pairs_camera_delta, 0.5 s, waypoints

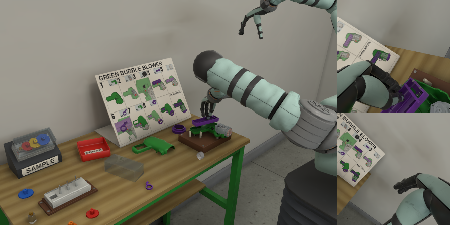R 319 -305 1240, -2 90 43, -59 -35 72, 81, tips 13 -10 103, 18 89 104, 3 90 105. L 162 18 1336, -5 91 42, 45 39 -80, 0, tips 13 -34 104, 17 -45 105, 4 -44 105. Base. Camera 674, 2 -90 -43

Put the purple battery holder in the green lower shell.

R: position x=+1 y=+0 z=+0 thumb thumb_x=+0 thumb_y=+0 thumb_z=+0 | L: position x=-2 y=+13 z=+4 rotation rx=+1.5 ry=+1.4 rz=-2.0 thumb thumb_x=+1 thumb_y=-9 thumb_z=-3 index index_x=+0 index_y=+6 index_z=-3 middle middle_x=+0 middle_y=+4 middle_z=-2 | base forward=+0 left=+0 turn_left=+0.0
